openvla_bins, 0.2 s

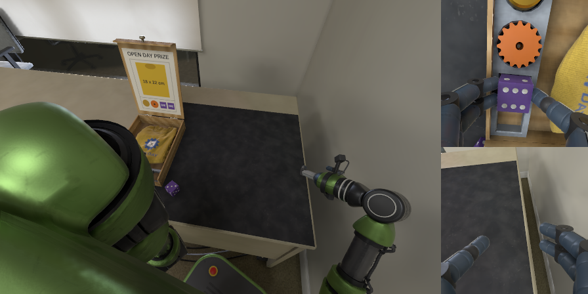R 335 81 647, 13 -19 97, 99 13 -11, 62, tips 0 -40 145, 12 39 147, -12 39 147. L -335 98 780, 0 62 79, 17 -78 61, 35, tips 0 26 145, 12 -26 146, -12 -26 146. Base. Head 35 52. Camera 717, 0 -62 -78

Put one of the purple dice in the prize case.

128 128 128 128 128 128 126 128 128 128 128 128 128 128 128 128 128 127 127 128 128 128 41 128 128 128 128 126 129 128 127 128 128 128 128 128 128
